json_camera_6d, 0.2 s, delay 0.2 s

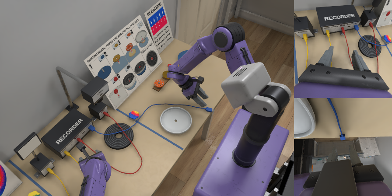R 275 12 1384, 68 61 41, 31 -75 59, 39. L -232 241 1166, -31 -4 95, 88 -39 27, 59. Base. Camera 1172, -2 -62 -78
{"right": {"position": [0.275, 0.012, 1.384], "rotation": [-0.662, 0.279, 0.695, 0.307, -0.745, 0.592], "gripper": 0.039}, "left": {"position": [-0.232, 0.241, 1.166], "rotation": [-0.360, -0.920, -0.156, 0.880, -0.390, 0.271], "gripper": 0.059}, "base": [0.000, 0.000, 0.000]}

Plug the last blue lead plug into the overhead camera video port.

{"right": {"position": [0.283, 0.015, 1.388], "rotation": [-0.654, 0.275, 0.705, 0.313, -0.750, 0.583], "gripper": 0.039}, "left": {"position": [-0.233, 0.241, 1.166], "rotation": [-0.360, -0.920, -0.156, 0.880, -0.390, 0.270], "gripper": 0.059}, "base": [0.000, 0.000, 0.000]}
